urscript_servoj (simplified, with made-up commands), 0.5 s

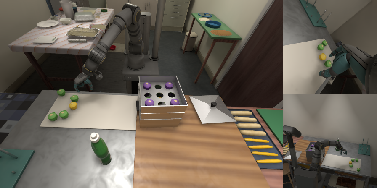R joints 7 18 -20 100 -32 43 65, 463 -261 1042, -5 -1 -100, 33 -94 -1, 37, tips 13 5 105, 12 73 105, 5 37 62. Torso joints 580. Base. Camera 959 38 1554, -69 2 -73, -2 100 4
servoj([0.1176, 0.3118, -0.3554, 1.7454, -0.5553, 0.7446, 1.1287])
rq_move(137)
set_thumb([0.013, 0.005, 0.105])
set_index([0.012, 0.073, 0.105])
set_middle([0.005, 0.037, 0.062])
set_torso([0.580])
set_base([0.000, 0.000, 0.0000])

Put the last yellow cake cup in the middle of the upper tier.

servoj([0.3758, 0.6299, -0.3277, 1.5391, -0.3943, 0.5123, 0.9566])
